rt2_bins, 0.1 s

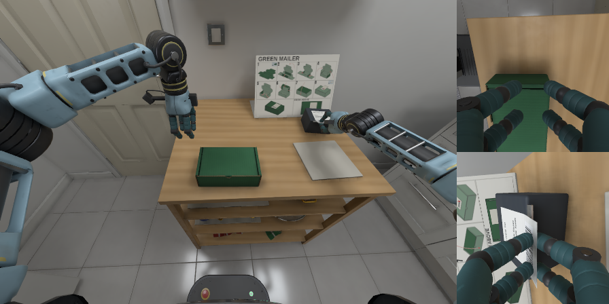R 694 -436 85, 81 -10 -58, -58 7 -81, 0, tips 19 -6 130, 19 6 130, -19 6 130, -19 -6 131. L 520 132 183, 0 0 -100, 100 0 0, 22, tips 19 19 131, 19 -19 131, -19 -19 131, -19 19 131. Base. Head 0 47. Camera 134 -1 500, 68 0 -73, 0 -100 0

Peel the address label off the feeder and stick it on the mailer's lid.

0 126 128 129 128 128 128 255 128 128 128 128 128 128 128 128 128 128 128 128 128 128 128 128 128 128 204 128 128 128 128 128 128 128 128 128 128 128 128 128 128 128 128 128
